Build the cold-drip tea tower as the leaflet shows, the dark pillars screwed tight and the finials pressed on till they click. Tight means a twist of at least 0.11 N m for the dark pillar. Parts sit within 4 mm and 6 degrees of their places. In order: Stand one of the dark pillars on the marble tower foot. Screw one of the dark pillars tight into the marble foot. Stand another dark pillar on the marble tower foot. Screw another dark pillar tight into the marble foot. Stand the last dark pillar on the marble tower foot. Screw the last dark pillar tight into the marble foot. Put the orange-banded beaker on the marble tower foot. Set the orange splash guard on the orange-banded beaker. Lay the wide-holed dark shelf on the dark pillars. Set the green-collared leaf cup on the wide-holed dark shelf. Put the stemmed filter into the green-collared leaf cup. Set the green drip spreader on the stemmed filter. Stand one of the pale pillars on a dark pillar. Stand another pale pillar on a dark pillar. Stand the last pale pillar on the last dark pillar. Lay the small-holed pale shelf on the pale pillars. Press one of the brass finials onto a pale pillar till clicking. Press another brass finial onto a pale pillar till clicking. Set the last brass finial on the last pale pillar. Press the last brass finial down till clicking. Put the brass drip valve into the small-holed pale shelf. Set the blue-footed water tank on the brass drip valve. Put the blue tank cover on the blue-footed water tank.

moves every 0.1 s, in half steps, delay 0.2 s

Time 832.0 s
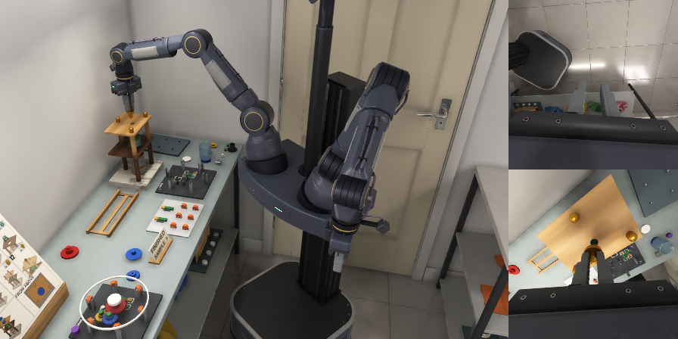C534 R378707665500600500567500574011e452632647 L557711455501600500465500406022e586612516

hold
hold
R504496502
hold
R504498502
R504498502
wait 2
R504508502
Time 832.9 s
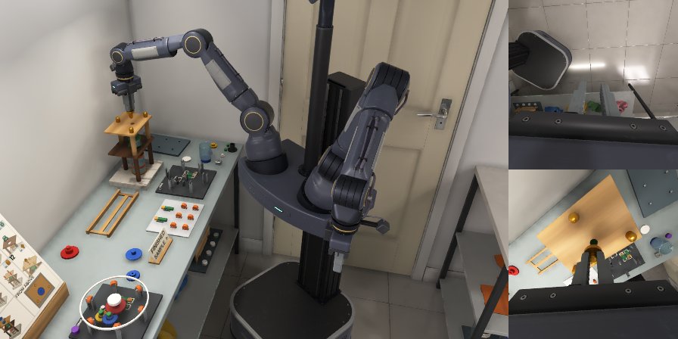C534 R378707665500600500567500574011e453631647 L557711455501600500465500406022e586612516

R504518502
R504524500498500499500
R503526499
R504522500
R504518502
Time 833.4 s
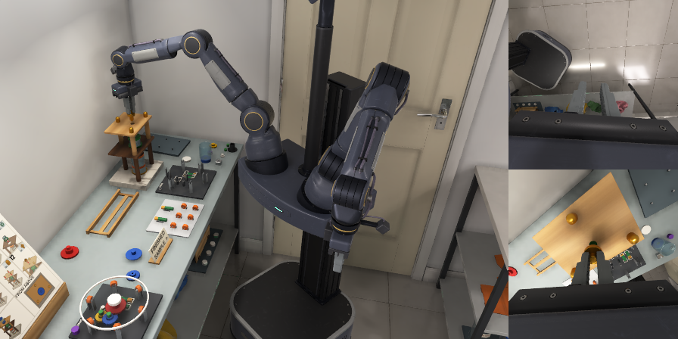C534 R378711665500600500567500574011e452632647 L557711455501600500465500406022e586612516

R502520501
R502526501
R502526501
R504522502
R503512499
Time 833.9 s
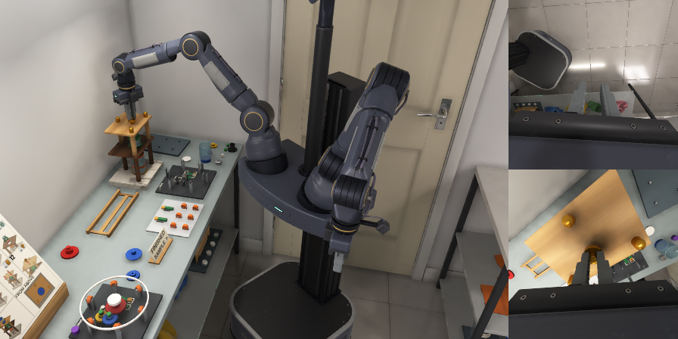C534 R378717665500600500567500574011e450634648 L557711455501600500465500406022e586612516

R503502499
hold
hold
R502498501500500500511
hold
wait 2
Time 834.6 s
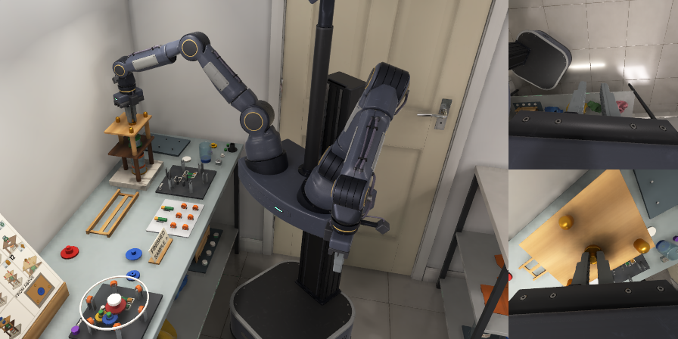C534 R378721665500600500567500574011e450635648 L557711455501600500465500406022e586612516

hold
hold
R504492500
R504480500
R510462503
R518446509
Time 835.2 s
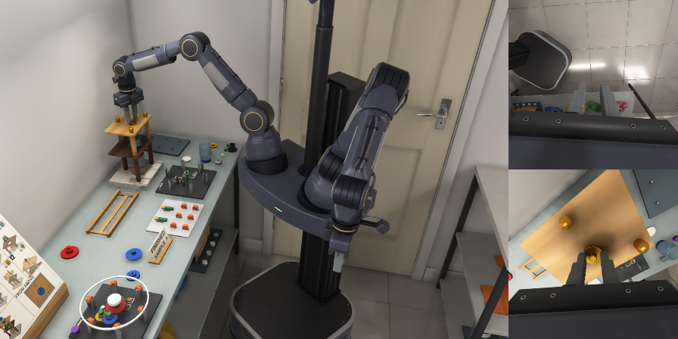C534 R378720665500600500567500574022e450635648 L557711455501600500465500406022e586612516

R539448520499504502540
R566468534500506500540
R588496543500506500540
R595514547500506500540
R595530547500508500540
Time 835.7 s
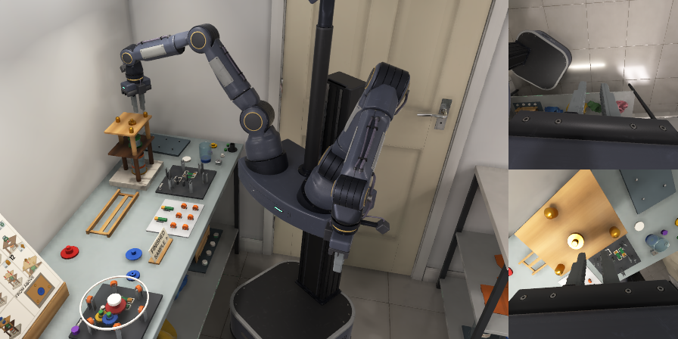C534 R388710670500600500569500573022e458628648 L557711455501600500465500406022e586612516

R588544543500508500531
R583560540500506500500
R576566537500506500500
R574572536501506498500
R571574537501506498500e499510524
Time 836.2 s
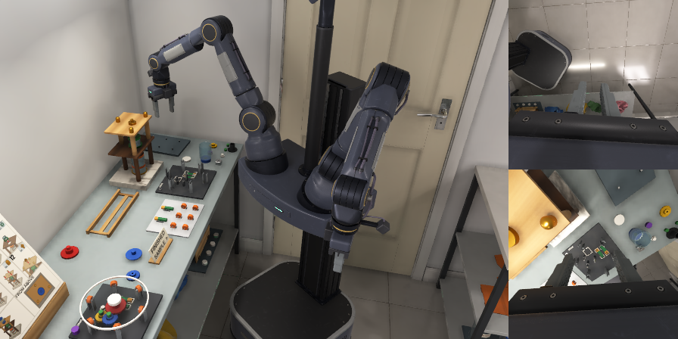C534 R411721681499600500573501568070e469621650 L557711455501600500465500406022e586612516

R570576534
R569574533500504500500
R570576534500506500500
R571576537500506500500
R570574534500506500500
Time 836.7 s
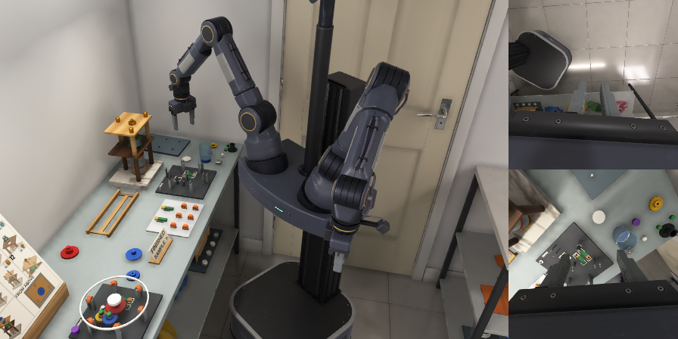C534 R429741690500600500576500565073e469624655 L557711455501600500465500406022e586612516

R569570533500506500500
R560562528
R541544521500502500500
R526526511500502500500
hold
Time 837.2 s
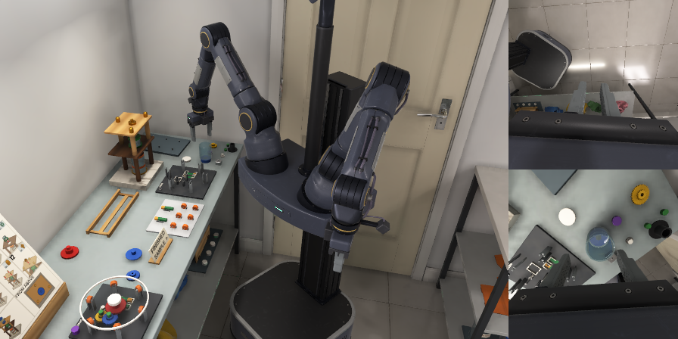C534 R446760698500600500579500561073e466632666 L557711456501600500465500406022e586612516

hold
R500498500
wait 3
R498500499
hold
hold
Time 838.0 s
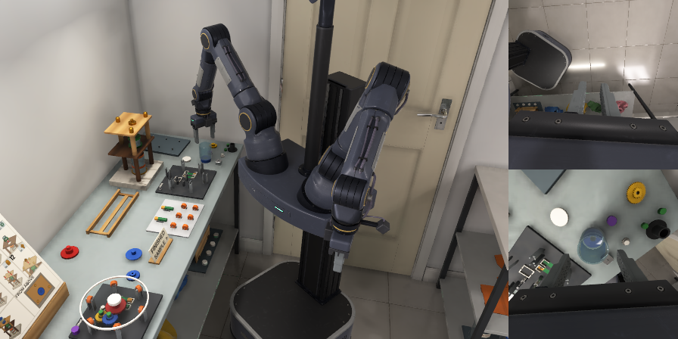C534 R448762700500600500580500561073e466634669 L557711455501600500465500406022e586612516

hold
R504512500
R505528498502502501500
R505546498
R503556499
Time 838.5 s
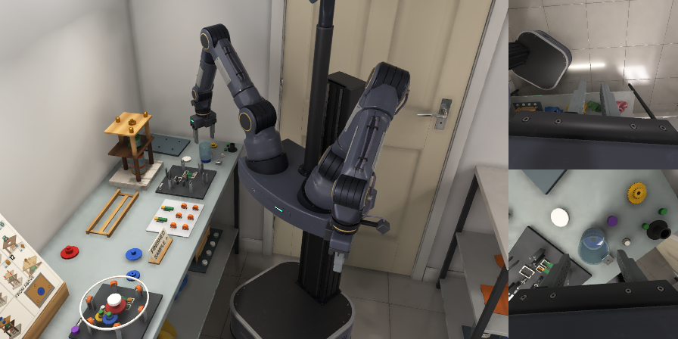C534 R448763699500600500580500561073e466635669 L557711455501600500465500406022e586612516

R502552501
R500538500
R500518500
hold
R502498501
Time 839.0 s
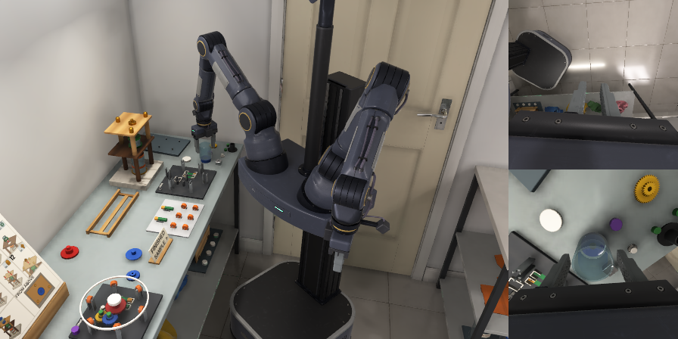C534 R448775699500600500580500560073e462644675 L557711456501600500465500406022e586612516

R502498501500500500480
hold
hold
hold
hold
hold
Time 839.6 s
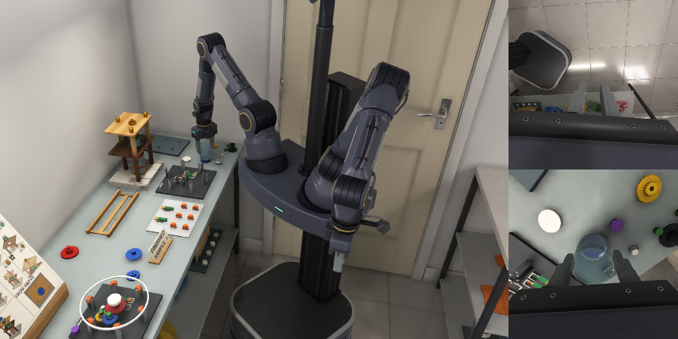C534 R448776699500600500580500560058e462644675 L557711455501600500465500406022e586612516

R503498499500500500494
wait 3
R500482500
R500460500
R496432498500498500500
R492410494
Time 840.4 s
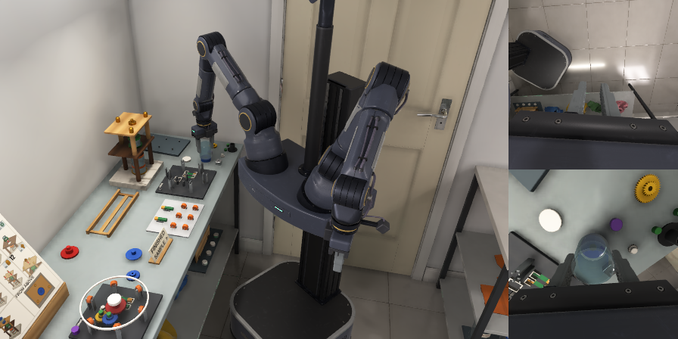C534 R448774699500600500580500560057e462643674 L557711456501600500465500406022e586612516

R476402485500496500500
R459404479500492500500
R446408474500490500500
R442414473500490500500
R439414469499488502500
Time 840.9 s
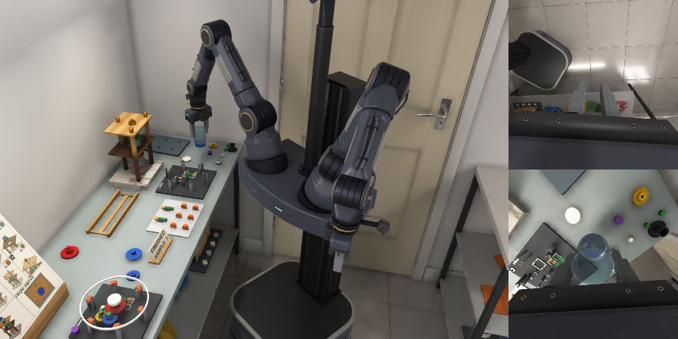C534 R442751696500600501577499563057e467628662 L558711455501600500465500406022e586612516

R439414469500488500500
R439416469500488500500
R439416471500488500500
R439416471499488502500
R437414470499488502500
